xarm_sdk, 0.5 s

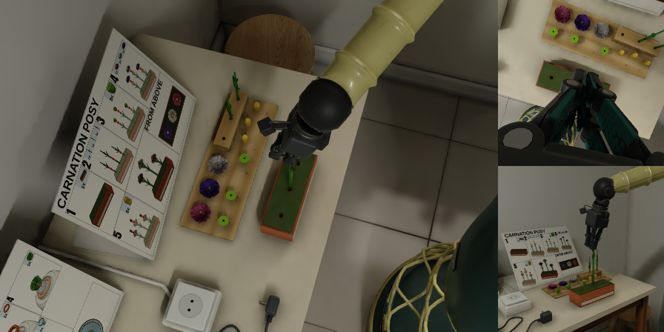R 591 -51 243, 29 2 -96, 6 -100 0, 3. Base. Camera 451 449 1382, 16 -37 -92, -95 -30 -4
arm.set_servo_cartesian([590.7, -51.1, 243.1, -179.7, -17.0, 3.4])
arm.set_gripper_position(19)
base.move(0.0, 0.0, 0.0)

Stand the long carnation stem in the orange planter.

arm.set_servo_cartesian([591.6, -50.2, 215.6, -179.7, -17.0, 3.4])
arm.set_gripper_position(0)
base.move(-0.1, 0.0, 0.0)
